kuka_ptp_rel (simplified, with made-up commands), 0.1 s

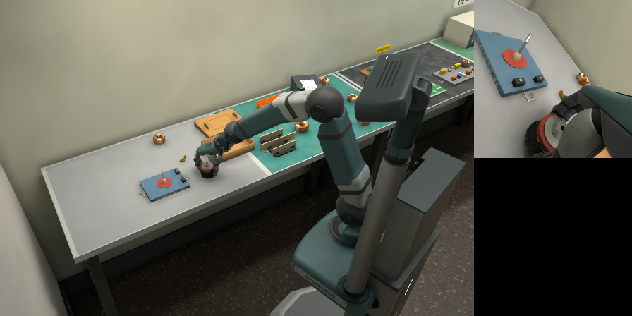R joints -9 19 113 10 0, 598 104 848, 0 0 -100, 99 16 0, 51, tips 15 13 124, 22 79 125, 4 80 126. Torso joints 476. Base. Camera -267 864 1868, 52 -56 -64, -73 -69 0

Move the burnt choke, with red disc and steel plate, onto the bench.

GRIP(56.1)
SET_thumb({thumb_x -0.4, thumb_y -2.6, thumb_z 0.0})
SET_index({index_x -0.1, index_y 2.7, index_z 0.0})
SET_middle({middle_x -0.1, middle_y 2.6, middle_z 0.0})
